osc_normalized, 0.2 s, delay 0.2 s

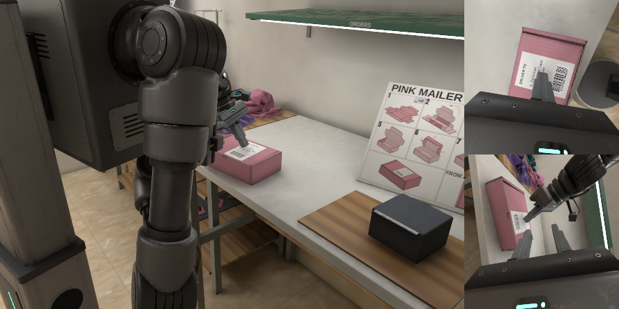R 370 -57 170, 94 29 -17, 17 2 99, 40. L 509 -27 88, 17 -41 -89, -98 5 -20, 0. Base. Camera -289 -658 526, 69 59 -42, 64 -77 -2

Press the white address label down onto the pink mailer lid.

[0.000, 0.000, 0.000, 0.000, 0.000, 0.000, 0.27, -0.012, -0.001, -0.067, 0.000, 0.000, 0.000, 1.00, 0.000, 0.000, 0.000]
